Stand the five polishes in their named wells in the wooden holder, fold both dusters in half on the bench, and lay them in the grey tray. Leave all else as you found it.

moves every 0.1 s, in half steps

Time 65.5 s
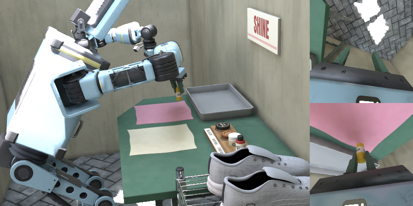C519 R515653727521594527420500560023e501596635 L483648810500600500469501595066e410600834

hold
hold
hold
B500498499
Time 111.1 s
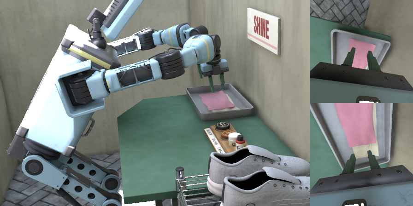C519 R556646704511599502598489514036e507595638 L549645765511599502598489514036e478601805

R417460476498500516500e494470457 L415462502498500518500
R432468482499500514500e493476468 L430470502499500514500
R454478487498500510500e494484480 L451478501498500510500
R475490494499500506500 L473490500499500506500
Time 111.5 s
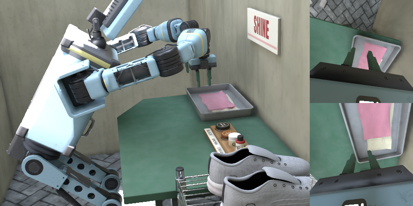C519 R541638700501600500599498514036e505590631 L534638765501600500599499514036e473599811

R490496498
L498500500
R500500500 L500500500
hold
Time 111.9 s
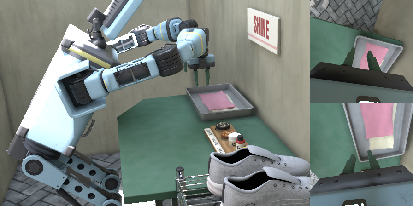C519 R540638699500600500599500514036e505590630 L533638765500600500599500514036e473599812

hold
hold
hold
hold
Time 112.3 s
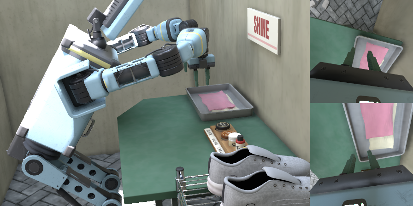C519 R540638699500600500599500514036e505590630 L533638765500600500599500514036e473599812

hold
hold
hold
hold
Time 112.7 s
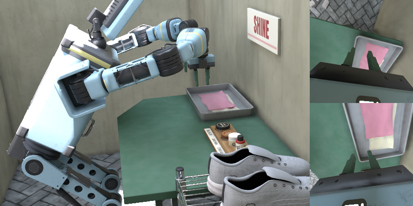C519 R540638699500600500599500514036e505590630 L533638765500600500599500514036e473599812

hold
hold
hold
hold
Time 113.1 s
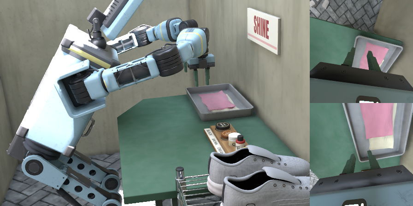C519 R540638699500600500599500514036e505590630 L533638765500600500599500514036e473599812

done
